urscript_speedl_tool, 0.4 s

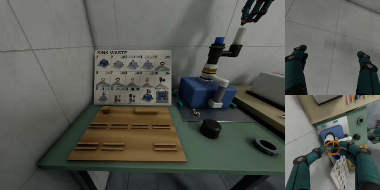R 415 -84 467, -3 100 -2, -28 -3 -96, 35, tips 0 -26 146, 12 25 147, -12 26 146. L -145 -618 117, -77 10 63, 20 97 10, 126, tips 0 75 145, 12 -74 147, -12 -74 147. Base. Head -27 29. Camera 283, 0 48 88, 100 0 0

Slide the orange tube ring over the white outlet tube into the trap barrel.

speedl(in_tool([0.007, -0.008, 0.009, 0.00, 0.00, 0.00]), a=5) # right
rq_move(215) # right
set_thumb([0.000, 0.000, 0.000]) # right
set_index([0.000, 0.000, 0.000]) # right
set_middle([0.000, 0.000, 0.000]) # right
speedl(in_tool([0.000, 0.000, 0.000, 0.00, 0.00, 0.00]), a=5) # left
rq_move(0) # left
set_thumb([0.000, 0.000, 0.000]) # left
set_index([0.000, 0.000, 0.000]) # left
set_middle([0.000, 0.000, 0.000]) # left
set_base([0.000, 0.000, 0.000])
set_head([0.00, 0.00])
